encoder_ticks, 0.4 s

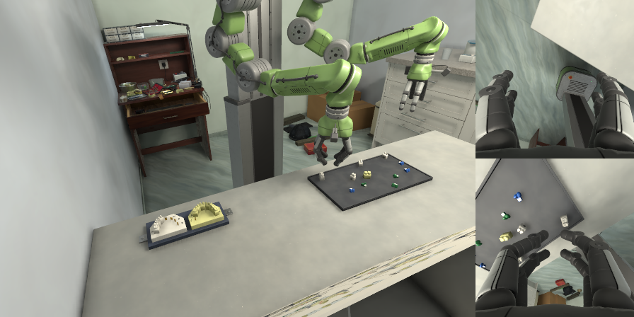R joints -8 -32 74 60 137 132 -76, 416 -127 74, -7 8 -99, -80 -60 0, 18, tips 18 -17 147, 18 17 147, -18 17 146, -18 -17 146. L joints 30 -29 76 62 54 -141 128, 399 381 122, 0 0 -100, 23 -97 0, 126, tips 18 74 147, 18 -74 147, -18 -74 147, -18 74 147. Torso joints 815. Base. Camera 843 -742 504, -73 47 -50, 57 81 -7
1956,1681,2887,2735,3603,3555,1179,18,18,-17,147,18,17,147,-18,17,146,-18,-17,146,2387,1720,2912,2757,2668,445,3504,126,18,74,147,18,-74,147,-18,-74,147,-18,74,147,815,0,0,2048

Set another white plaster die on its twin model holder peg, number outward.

1795,1846,2784,2669,3648,3528,1338,17,18,-16,147,18,17,147,-18,16,146,-18,-17,146,2388,1719,2913,2758,2669,445,3504,126,18,74,147,18,-74,147,-18,-74,147,-18,74,147,815,0,0,2048
